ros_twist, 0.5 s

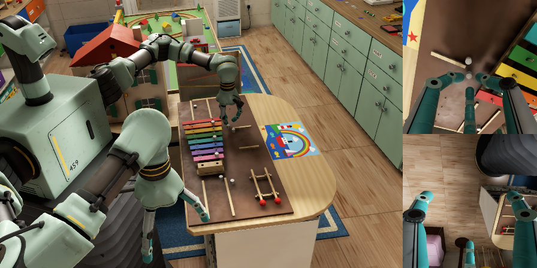R 427 -147 299, 0 0 -100, 0 100 0, 142, tips 0 -82 147, 71 41 147, -71 41 147. L 325 601 57, 0 0 -100, -15 -99 0, 26, tips 0 21 146, 18 -11 146, -18 -10 147. Base. Camera 701 -541 863, -33 74 -59, 93 35 -7

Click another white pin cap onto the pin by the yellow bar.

right_twist: {linear: {x: 0.001, y: 0.000, z: 0.000}, angular: {x: 0.00, y: 0.00, z: 0.00}}
right_gripper: {position: 0.142}
right_thumb: {thumb_x: 0.000, thumb_y: 0.000, thumb_z: 0.000}
right_index: {index_x: 0.000, index_y: 0.000, index_z: 0.000}
right_middle: {middle_x: 0.000, middle_y: 0.000, middle_z: 0.000}
left_twist: {linear: {x: -0.001, y: 0.001, z: -0.009}, angular: {x: 0.00, y: 0.01, z: -0.01}}
left_gripper: {position: 0.026}
left_thumb: {thumb_x: 0.000, thumb_y: 0.000, thumb_z: 0.000}
left_index: {index_x: 0.000, index_y: 0.000, index_z: 0.000}
left_middle: {middle_x: 0.000, middle_y: 0.000, middle_z: 0.000}
cmd_vel: {linear: {x: 0.000, y: 0.000}, angular: {z: 0.000}}
